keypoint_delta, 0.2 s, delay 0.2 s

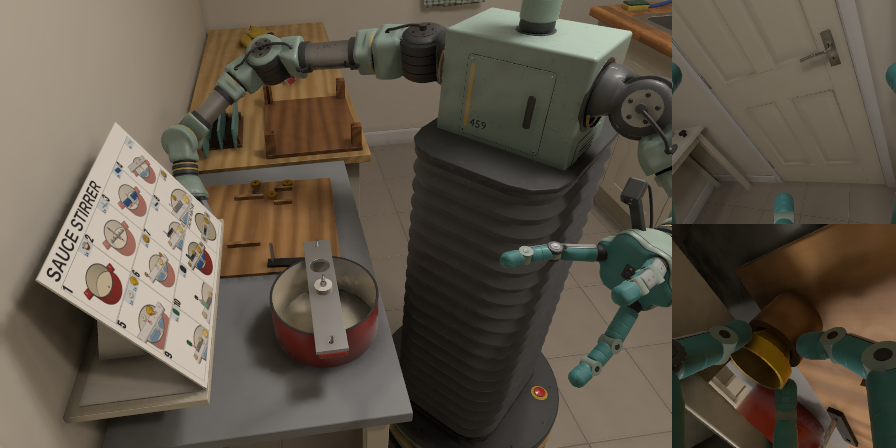R -361 727 878, 9 75 -66, 81 33 48, 41, tips 0 -34 147, 16 10 143, -28 18 146. L 227 394 346, -88 7 -47, -47 -7 88, 142, tips 0 82 147, 71 -41 147, -71 -41 147. Base. Camera 788, -2 62 79, 100 3 0

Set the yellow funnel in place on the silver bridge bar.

R499501512514485491490479473t500509497i501500500m507488497 L500500500500500500500500500 B500500500
